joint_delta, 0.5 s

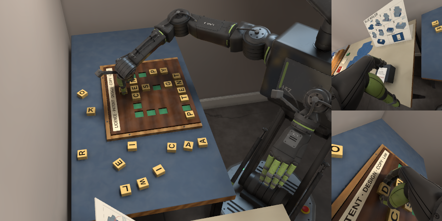R joints 73 83 -88 82 61 -98 128, 329 -651 33, 0 0 -100, -60 -80 0, 29, tips 15 25 124, 23 69 125, 6 70 125, -10 43 56, -22 41 51. L joints 105 36 -84 129 71 -95 92, 402 79 221, 1 0 -100, -100 0 -1, 96, tips 15 12 123, 21 -106 124, 4 -106 125, -13 -107 122, -28 -104 102. Torso joints 364. Base. Camera 1033 221 1016, -53 -47 -71, -67 75 0

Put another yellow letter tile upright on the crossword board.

R512505512510497478490512t500493500i500506500m500506500r500500501l501500500
